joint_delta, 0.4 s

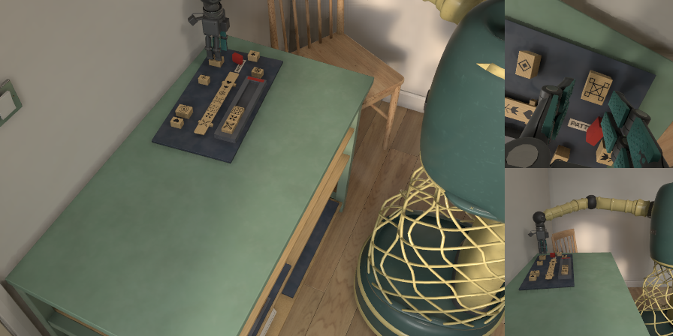R joints 99 31 69 73 103 78 36, 914 -191 76, -1 0 -100, 5 -100 0, 48. Torso joints 574. Camera 231 1181 1272, 25 -59 -77, -94 -35 -3

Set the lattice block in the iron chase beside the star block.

R493499495489496490521500
